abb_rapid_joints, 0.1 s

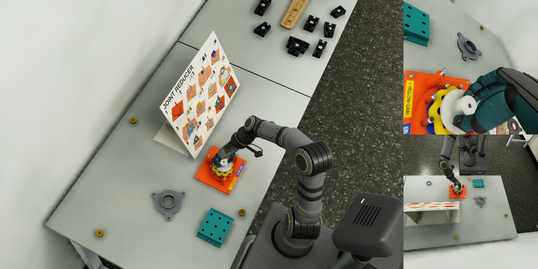R joints 63 18 27 116 38 51 -111, 400 -139 71, 0 0 -100, 68 73 0, 29, tips 12 18 105, 18 59 105, 3 59 106. Torso joints 534. Base. Camera 178 617 1598, 20 -47 -86, -89 -46 4
MoveAbsJ [63.3,18.4,26.5,116.4,38.4,50.8,-110.9], vmax, fine, tool0;
g_MoveTo 28.5;
Set_thumb [12.4,18.2,104.6];
Set_index [18.4,59.4,105.4];
Set_middle [2.8,59.2,105.9];
Set_torso [534.4];
Set_base [0.0,0.0,0.0];

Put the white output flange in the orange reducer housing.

g_MoveTo 41.3;
Set_thumb [12.4,11.6,104.5];
Set_index [18.4,65.9,105.4];
Set_middle [2.8,66.7,105.9];
Set_base [0.1,0.0,0.0];
